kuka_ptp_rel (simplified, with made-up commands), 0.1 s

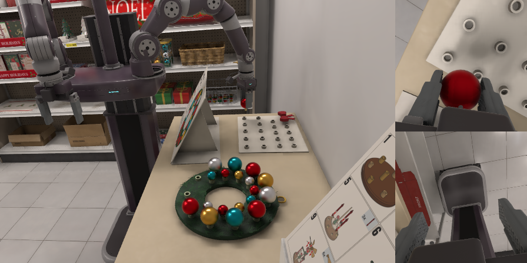R joints -29 5 34 104 0 37 29, 347 -29 262, 0 0 -100, 0 -100 0, 94. L joints 115 42 32 78 0 27 -3, -118 575 99, 0 0 -100, 93 37 0, 48. Torso joints 819. Base. Camera 1136 501 616, -88 -12 -46, -9 99 -8

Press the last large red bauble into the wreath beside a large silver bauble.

L: PTP_REL {A1 -3.06, A2 -1.33, A3 0.04, A4 1.00, A5 -0.12, A6 0.18, A7 1.56}
L: GRIP(38.1)
